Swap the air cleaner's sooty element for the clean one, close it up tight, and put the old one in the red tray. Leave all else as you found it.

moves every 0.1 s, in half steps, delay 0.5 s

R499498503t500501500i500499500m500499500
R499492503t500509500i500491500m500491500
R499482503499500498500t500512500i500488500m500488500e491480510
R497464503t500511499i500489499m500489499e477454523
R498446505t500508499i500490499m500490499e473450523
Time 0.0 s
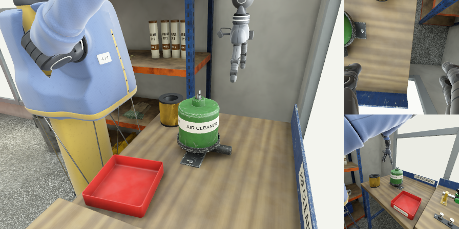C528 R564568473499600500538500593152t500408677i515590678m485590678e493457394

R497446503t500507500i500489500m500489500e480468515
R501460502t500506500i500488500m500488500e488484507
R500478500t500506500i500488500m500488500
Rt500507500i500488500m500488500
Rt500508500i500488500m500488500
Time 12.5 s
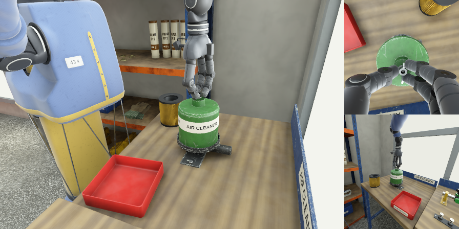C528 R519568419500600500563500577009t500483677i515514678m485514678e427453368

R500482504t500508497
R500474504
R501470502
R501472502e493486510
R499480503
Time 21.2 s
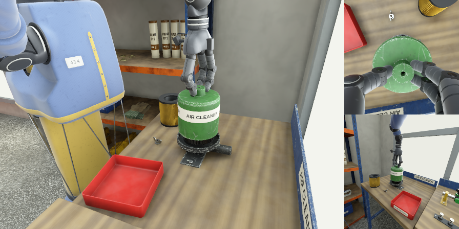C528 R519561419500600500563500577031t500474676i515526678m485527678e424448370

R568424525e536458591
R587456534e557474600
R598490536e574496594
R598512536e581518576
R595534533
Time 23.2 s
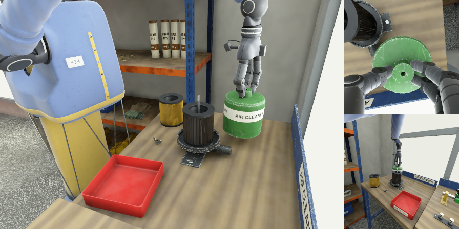C528 R562578433500600500563500577031t500474676i515526678m485527678e460461400

Rt500497500i500505500m500504500
Rt500495500i500505500m500504500
Ri500503500m500502500
hold
R498498501
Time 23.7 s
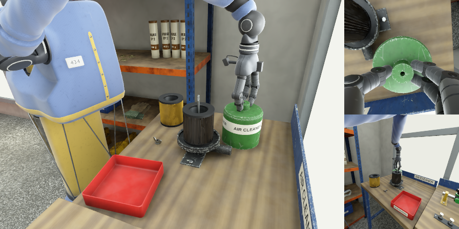C528 R562586433500600500563500577035t500471677i515528678m485529678e462465398

hold
R498498501
hold
hold
R499496503
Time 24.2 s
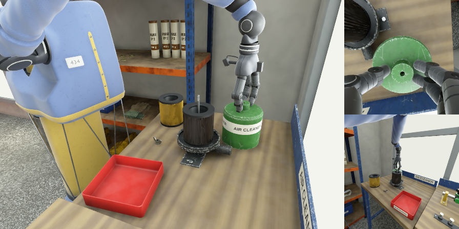C528 R562586433500600500563500577045t500466677i515533678m485533678e462465398

Rt500499500i500502500m500502500
hold
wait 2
R499490503
R499472503
R494444501t500492500i500507500m500507500
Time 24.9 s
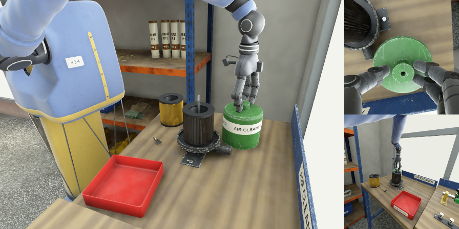C528 R562586433500600500563500577047t500465677i515534678m485534678e461465398

R486416497t500484500i500516500m500515500
R468402492t500477500i500523500m500523500e460442502
R452400486t500474499i500527499m500526499
R432412480t500479499i500522499m500522499
R414434474i500513499
R400456467t500494500e421462445
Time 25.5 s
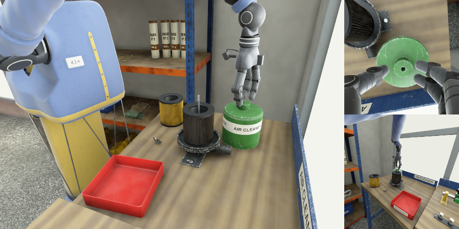C528 R560576432500600500563500577060t500458677i515540679m485540679e458459398

R396476467m500502500e421472439
R397496469e426486436
R399518470e436498434
R422546477
R452574486
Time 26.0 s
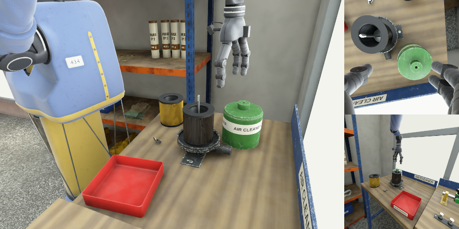C528 R542556426501600500563499577116t500430676i515569678m485569678e439444389

R479582496
R492566501e521536482
R497536503
hold
hold
